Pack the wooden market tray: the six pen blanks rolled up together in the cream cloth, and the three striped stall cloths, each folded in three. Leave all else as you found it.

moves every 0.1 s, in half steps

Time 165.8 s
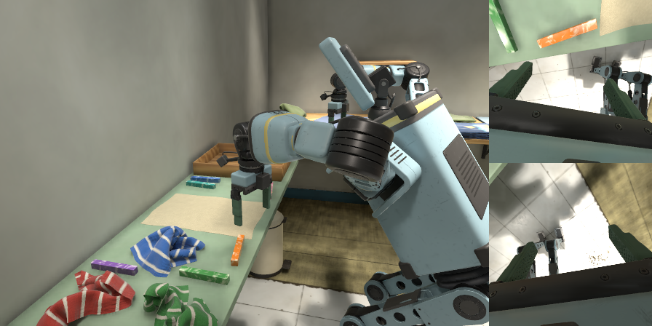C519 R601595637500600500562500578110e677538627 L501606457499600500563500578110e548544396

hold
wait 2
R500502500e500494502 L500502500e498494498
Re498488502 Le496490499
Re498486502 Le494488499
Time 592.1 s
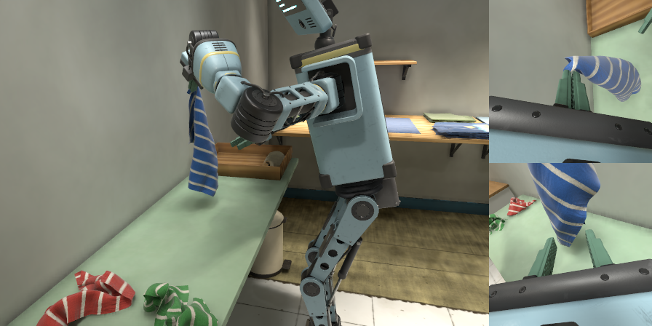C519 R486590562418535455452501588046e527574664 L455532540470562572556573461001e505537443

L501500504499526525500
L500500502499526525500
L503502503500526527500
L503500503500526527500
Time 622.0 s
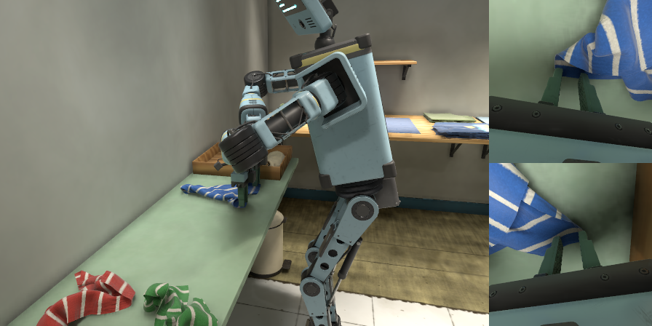C519 R506635576500600500528500596026e510543643 L493635532500600499528501596025e497561457

hold
hold
hold
hold
R500502500 L500502500
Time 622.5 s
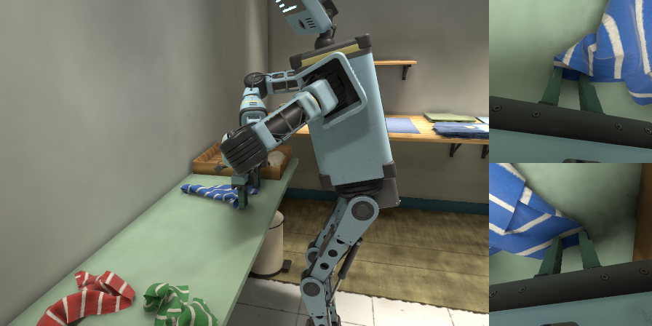C519 R506636576500600500528500596026e510544643 L493636532499600499528501596025e497562457

R500504500 L500504500
R500506500 L500506500
R500506500
R500506500 L500506500
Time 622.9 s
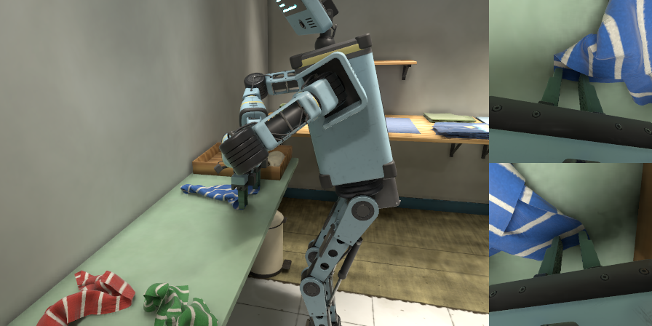C519 R506637576500600500528500596026e510544643 L493636532499600499528501596025e497562457

L500506500500500498500
hold
hold
R500506500500500500490 L500506500500500500490
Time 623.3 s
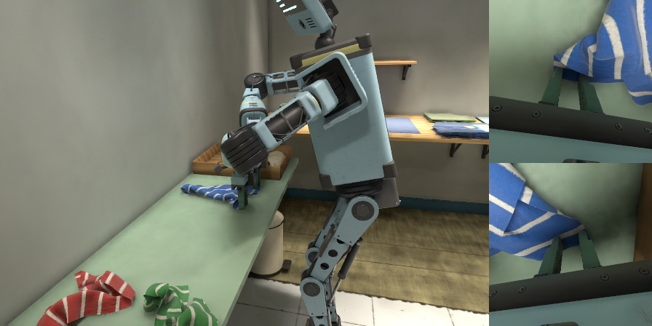C519 R506637576500600500528500596026e510544643 L493636532500600500528500596025e497562457

R500506500500500500490 L500504500500500500490
R500504500498500498490 L502504500500500500490
R500504500498500498491 L500504498498500500492
R500504500500500500493 L500504498498500498493
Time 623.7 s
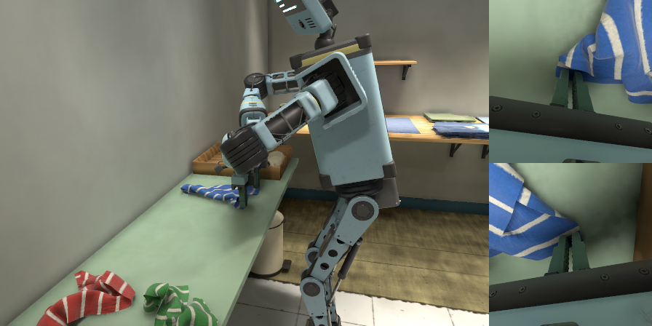C519 R506637576500600500528500596005e510544643 L493636532500600499528501596006e497562457

hold
R500504500500500500495 L500504498500498500495
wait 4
R500506500 L500506498
hold
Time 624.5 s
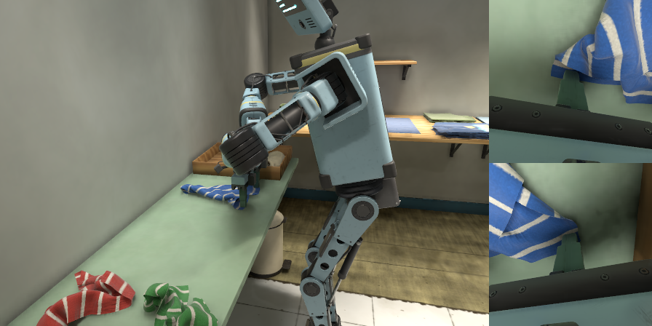C519 R506637576500600500528500596000e510544643 L493636532500600500528500596000e497562457

hold
R500504500
L500504498
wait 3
R500506500 L500506498
hold
hold
R500500500 L500500498
R500494500 L499492496
R498488498 L500488498500502498500
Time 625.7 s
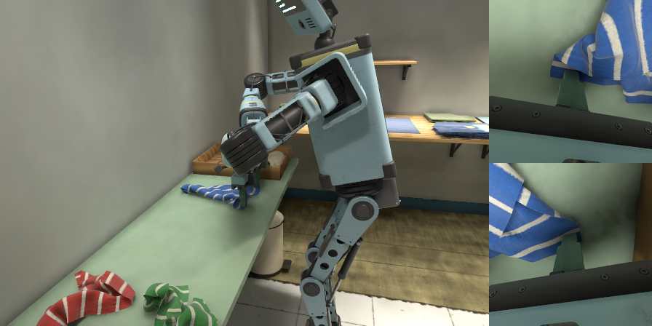C519 R506636576500600500528500596000e510544643 L493635531500600499528501596000e497562457

R500486500 L500486500
hold
R500498500
L500500500
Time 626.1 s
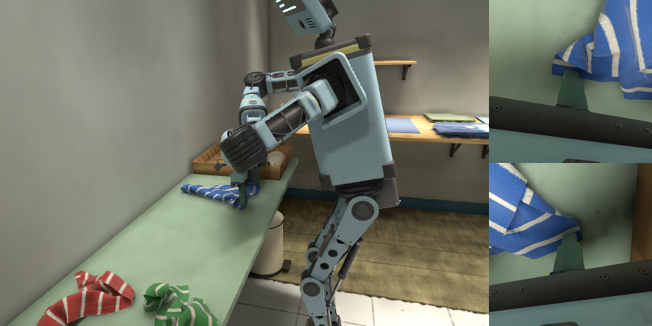C519 R506634576500600500528500596000e510543644 L493634531501600499529500596000e497561457

hold
R500500498500500500540 L500500500500500500540
R499500496500500500540 L500500500500500500540
R501500494500500500540 L500500502500500500540
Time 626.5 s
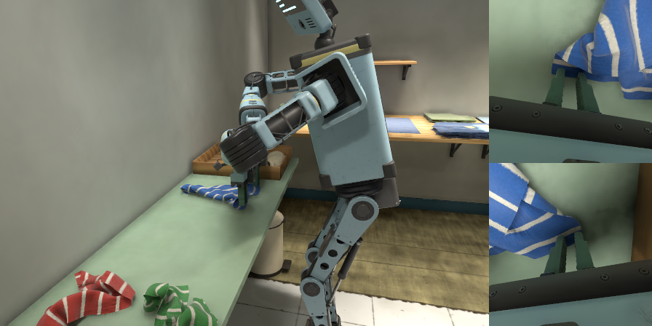C519 R506634576500600500528500596022e510543643 L493633532501600499529500596026e497561457

R500500492500500500530 L498500502
R500500490 L498500502
R499500488 L498500502
R498500488 L501500504
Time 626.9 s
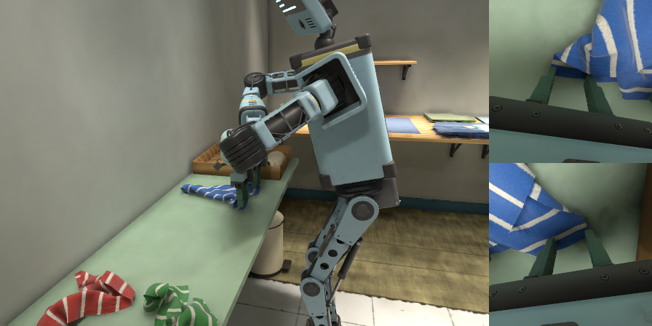C519 R506634573500600500528500596045e510543642 L493633532501600499529500596044e496561457

R498500490502500500500
R501500494 L500500502
hold
hold
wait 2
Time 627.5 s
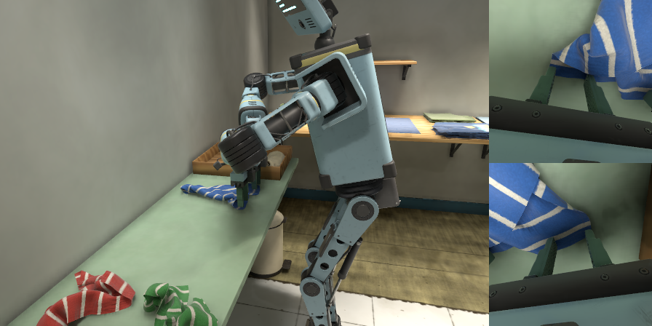C519 R505634572500600501528499596045e510544640 L493633533501600499529500596044e496561458

R498512498 L500510500
R498520498 L500518500
R500516498 L500514500
hold
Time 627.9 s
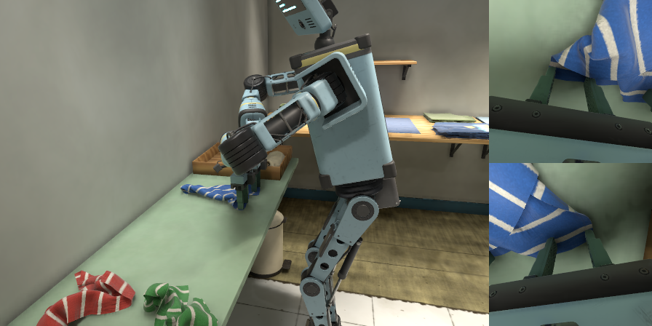C519 R505637572500600501528499596045e510546639 L493636533501600499529501596044e496562458

hold
hold
L500502500
R500504500 L500506500
R500506500 L500506500
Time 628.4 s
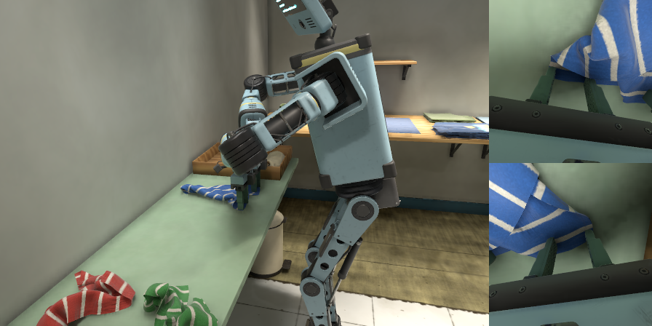C519 R505637572500600501528499596045e510546639 L493636533500600499529500596044e496562458

L500508500
hold
L500506498
hold
hold
hold
L500506500500500500500
R500504500
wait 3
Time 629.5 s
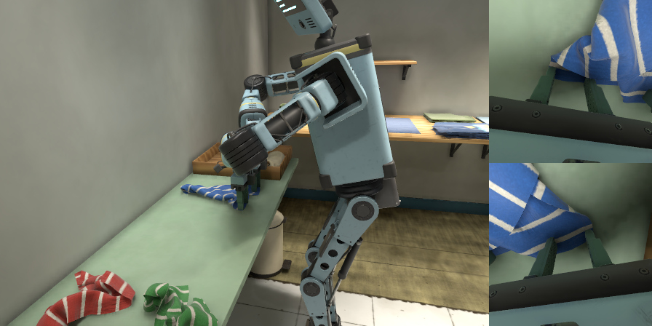C519 R505637572500600501528499596045e510546639 L493636533500600500529500596044e496563458

R500504500500500498490 L500504498500500500490
R500506500500500498490 L500506498500500500490
R500506500500500500490 L500506500500500498490
R500506500500500500490 L500506500500500498490
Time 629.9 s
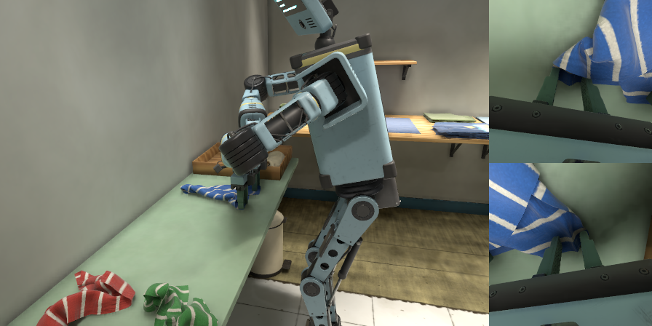C519 R505637572500600501528499596026e510546639 L493636533500600500529500596027e496562458

R500506502500500500490 L500506498500500500490
R498506502500500500490 L502506498500500500490
R498506500500502500490 L502506498500498498490
R498504500500502500492 L500506498500498498492
